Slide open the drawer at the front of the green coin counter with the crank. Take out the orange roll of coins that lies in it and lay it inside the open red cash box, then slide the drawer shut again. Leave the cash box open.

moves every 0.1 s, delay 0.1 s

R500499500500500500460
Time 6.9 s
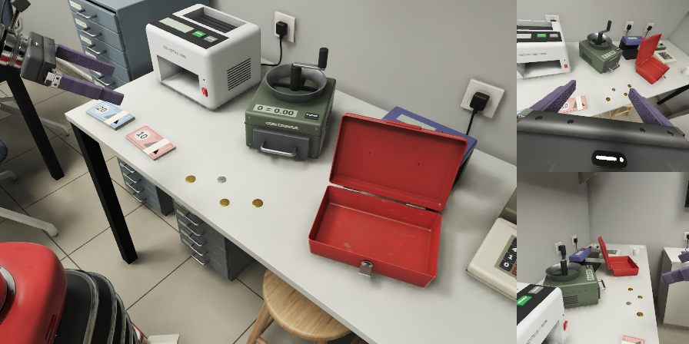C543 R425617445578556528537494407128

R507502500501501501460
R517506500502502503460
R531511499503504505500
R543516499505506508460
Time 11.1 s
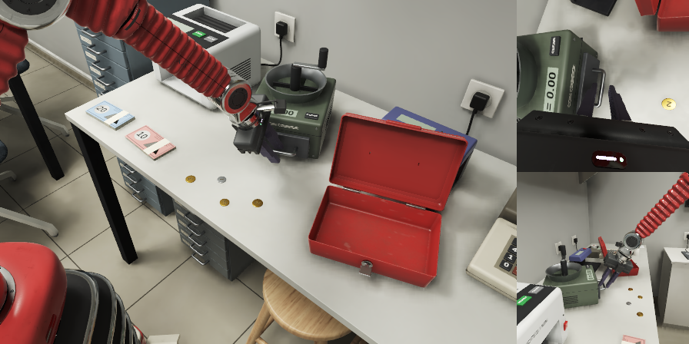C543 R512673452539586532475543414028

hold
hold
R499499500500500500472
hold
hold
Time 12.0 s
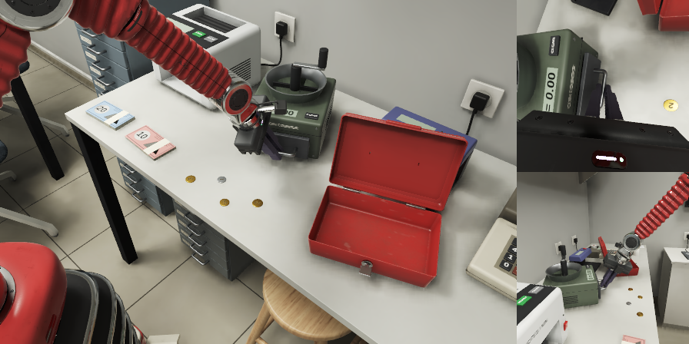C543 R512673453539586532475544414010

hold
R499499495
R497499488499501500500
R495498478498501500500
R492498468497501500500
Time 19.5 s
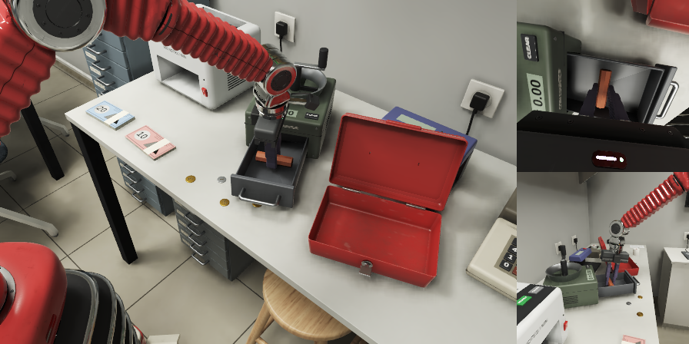C543 R509669444505598517472517406024

R509450484500500497500
R522462471500502493500
R534479460501503488500
R540490457502504483500
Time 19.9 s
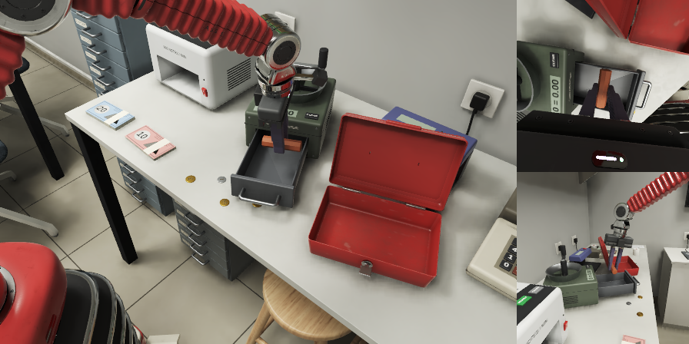C543 R516652434514597517472521406024

R542496456502505481500
R543498456502505481500
R543500455501504488500
R542503455500503498500
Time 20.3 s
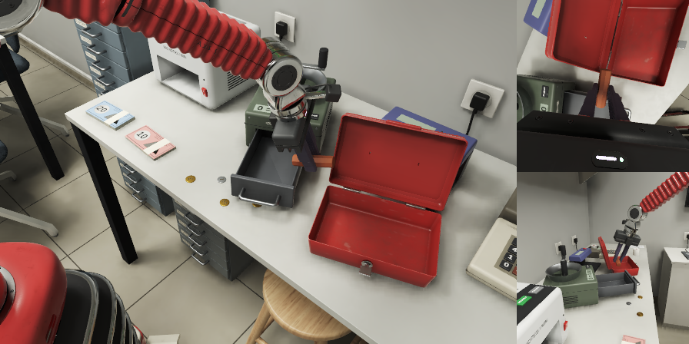C543 R531651418536592519472529408024

R540506457498501508500
R538507459497500514500
R535509462497500516500
R533511464497500515500
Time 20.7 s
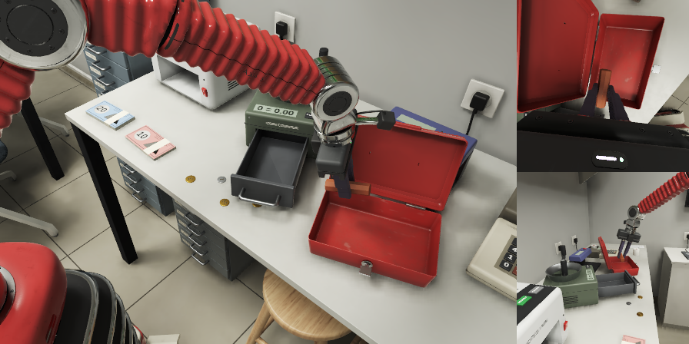C543 R547654401524596516468523408024

R529514468497500513500
R524515474498500510500
R518514481499500507500
R510507490
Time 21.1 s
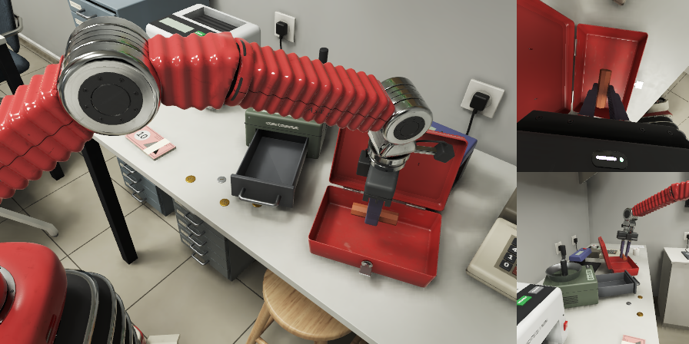C543 R557660388506599513464514408023

R504502497
hold
hold
R500499500
R501509501
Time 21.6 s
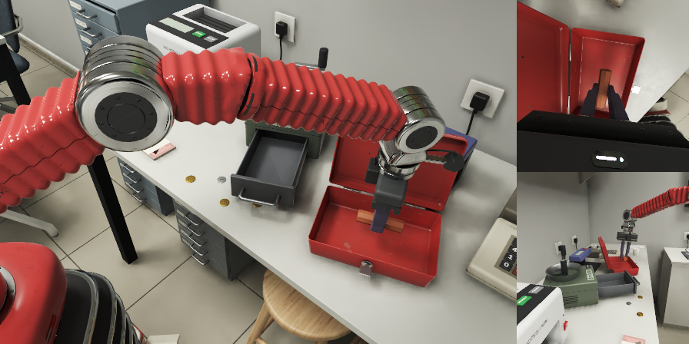C543 R559662387505599512464513408023

R501520503
R501528505
R502529505
R501524503
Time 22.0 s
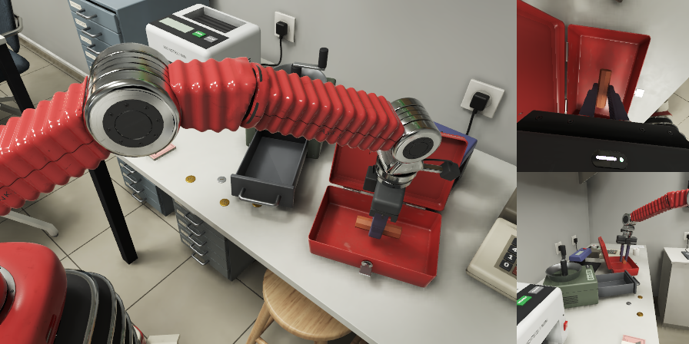C543 R560669388505599512464513408023

R501517502
R500511501
R500509501
R500504500
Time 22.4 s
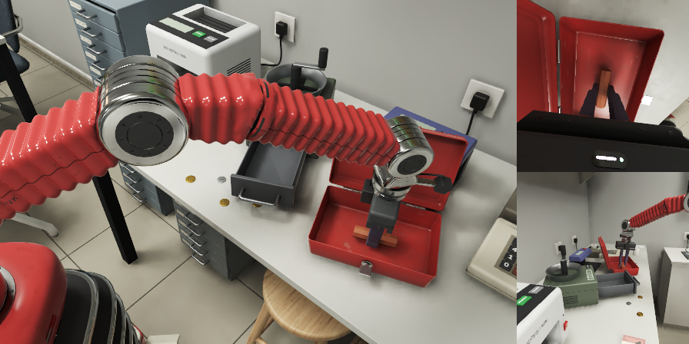C543 R560678389505599512464513408023

hold
hold
R500498500500500500500
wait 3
R500499500500500500515
hold
hold
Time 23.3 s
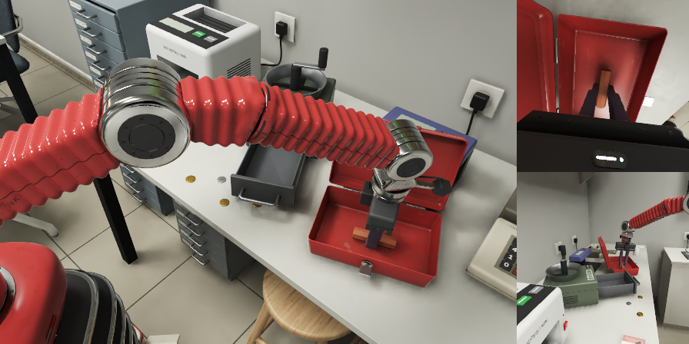C543 R560679389504599512464513408023

hold
hold
hold
R500495499
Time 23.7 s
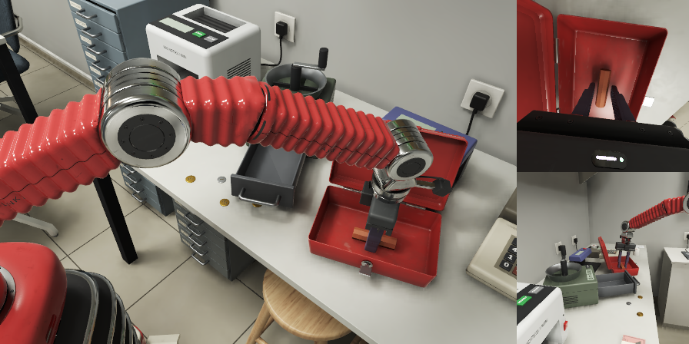C543 R560679389504599512464513408038

R499484497
R498471496
R494459497
R489457498
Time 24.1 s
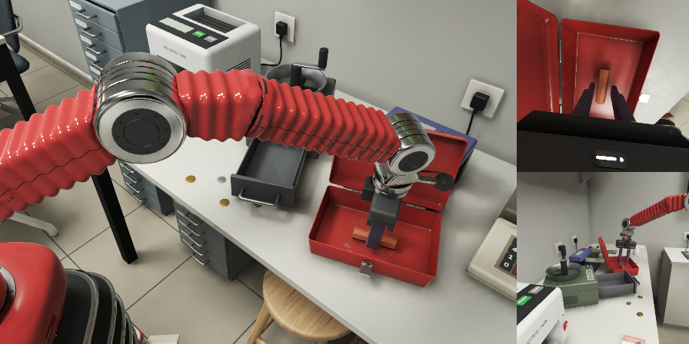C543 R560673388505599512464513408038

R486462501
R486474502
R491487502
R497496500
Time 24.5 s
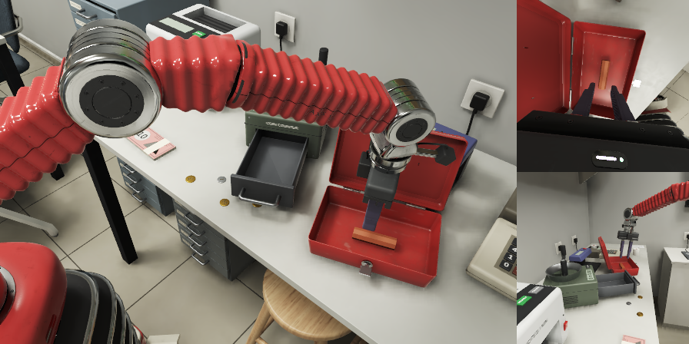C543 R555658388505599512464513408038

hold
hold
R490500501500500495462
R479500502500501491500
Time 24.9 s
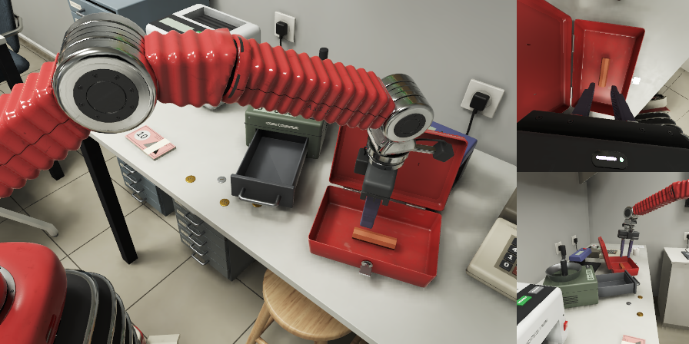C543 R554658388505599512464513408038

R472499504500501487500
R472501503500501485500
R469500504500501484500
R463500504500501484500
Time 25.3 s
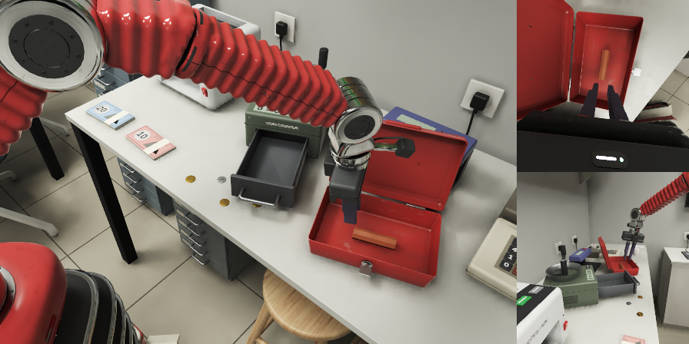C543 R545659390521597512466519408018

R457502505501500486500
R450505506
R446507506501498499500
R444510508501498502500
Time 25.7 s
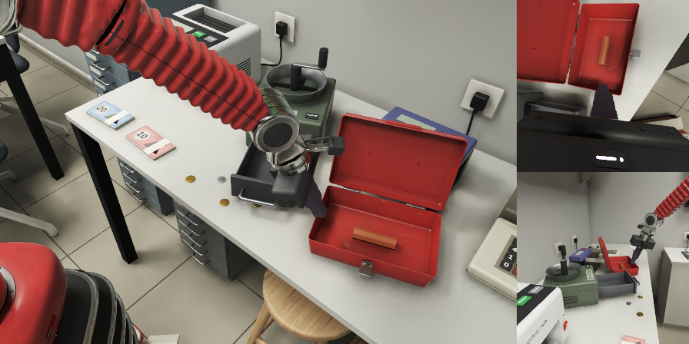C543 R525660392539591513470526408000

R446515509502498502500
R453521510502498502500
R461523511502498502500
R471524515501498502500
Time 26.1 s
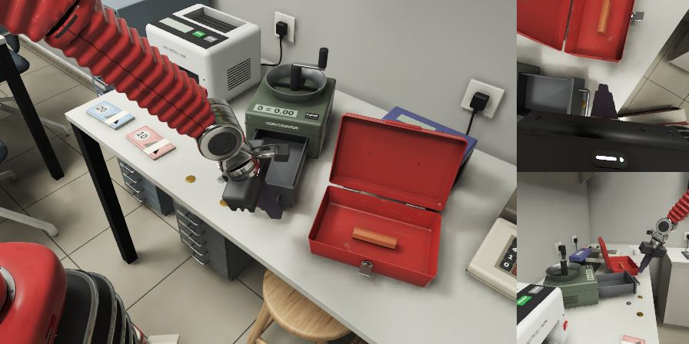C543 R507666396537591516472528408000

R481520521
R494512527501500501500
R503504533502500500500
R510500541503500499500
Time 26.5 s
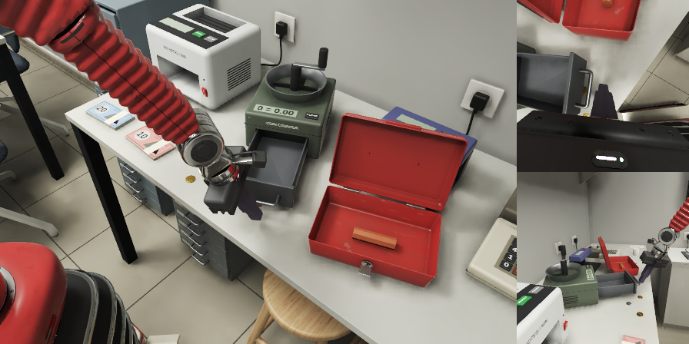C543 R499675405535592518473529408000

R513499548505500498500
R514499552506500498500
R514499553506500498500
R515499553505500498500
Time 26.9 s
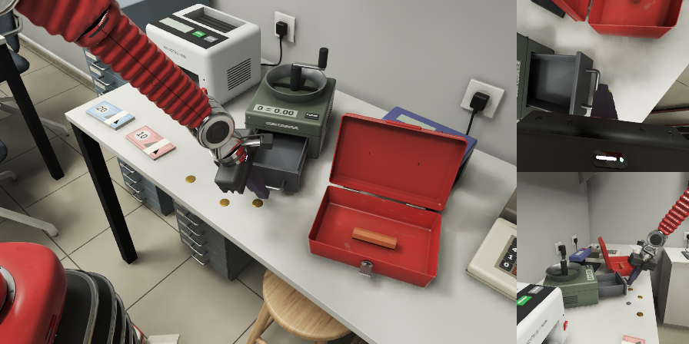C543 R503675421537590523473534410000

R514499550505500498500
R511499543505500498500
R509499534504500499500
R506499524503499499500
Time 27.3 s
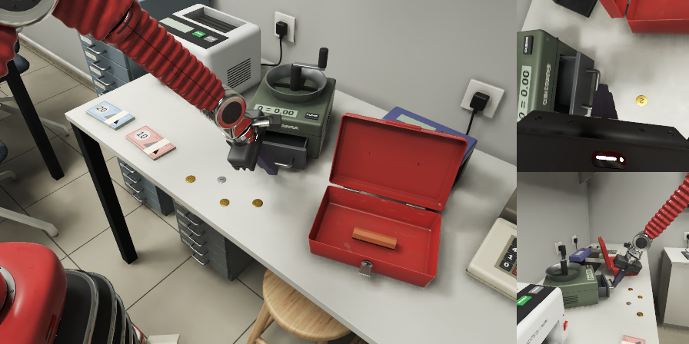C543 R509675441539588528474540412000

R504499516
R502499510
R501499506501500500500
R501499505
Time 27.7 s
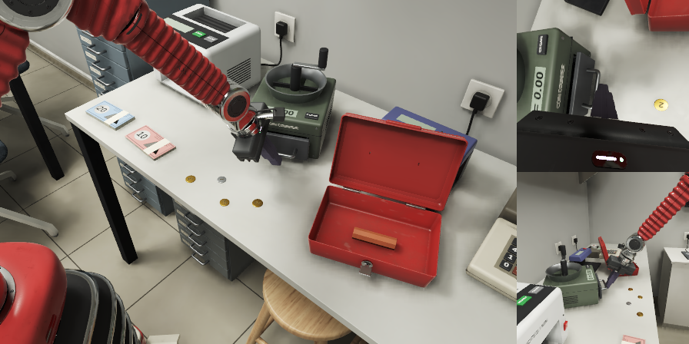C543 R511675448540587530475542413000

R501499504
R501499504
R501499503
hold
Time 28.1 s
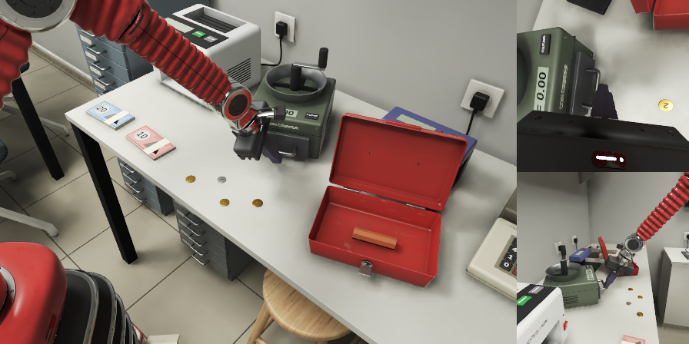C543 R512675450540586531474543413000

hold
R497494490501500500540
R492486478501500500540
R487473472500500500540
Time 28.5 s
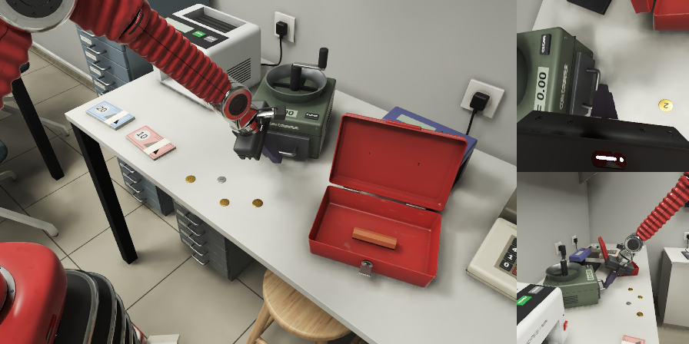C543 R511675449540586531475543413000

R484464477500500500540
R484455485500500500540
R484452491500500501540
R484453496499500501540
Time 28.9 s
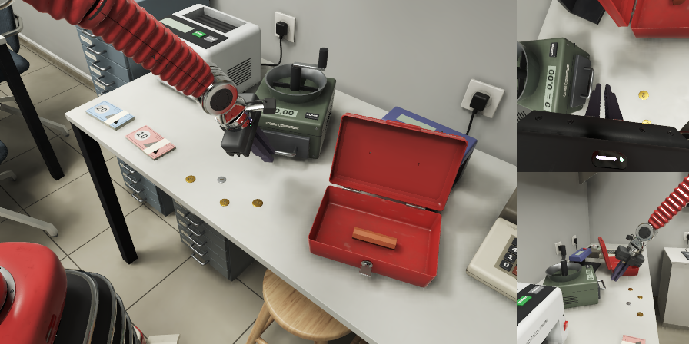C543 R505661440540586532475544414014

R485457497499500501540
R488466498500500500540
R492475498500500500540
R496487499500500500540
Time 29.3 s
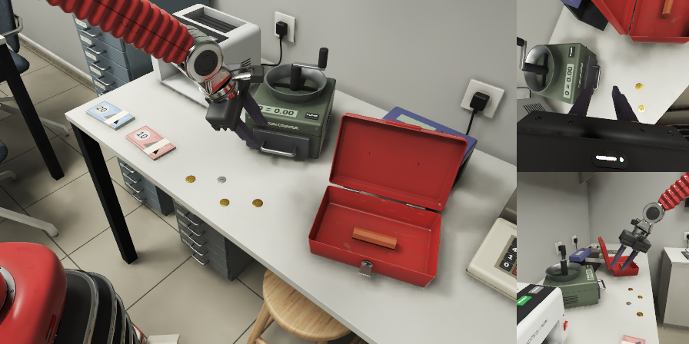C543 R500644439540586532475543414050

R499494499500500500540
R500499499500500500540
R500499500500500500540
R501499500500500500540
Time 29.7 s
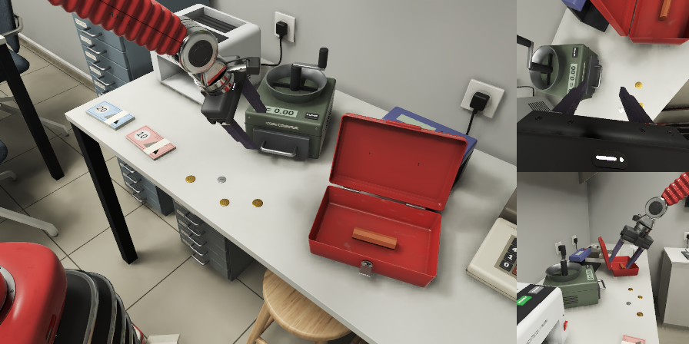C543 R498641438540586532475543414086

R501499500500500500533
hold
hold
hold
